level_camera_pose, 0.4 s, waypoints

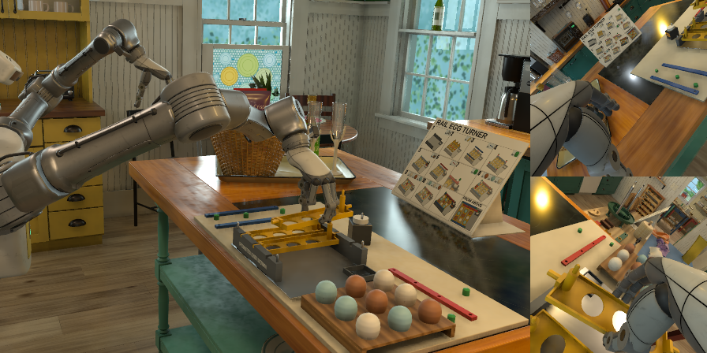R 133 416 1218, 0 100 1, 58 1 -81, 50, tips 13 17 134, 26 83 135, 7 84 135, -11 46 60. L -318 266 1734, 0 100 0, -99 0 -12, 104, tips 9 10 133, 25 -112 135, 6 -113 135, -11 -113 131. Base. Camera 561, 1 27 96, 100 -4 0
R533604554500600501558501419050t500500500i500500500m500500500r500500500 L421566684500600500401500488104t500500500i500500500m500500500r500500500 B500500500

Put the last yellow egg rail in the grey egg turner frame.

R534615552500600500545500411035t500529493i499484497m499485496 L421566683500600500401500488104
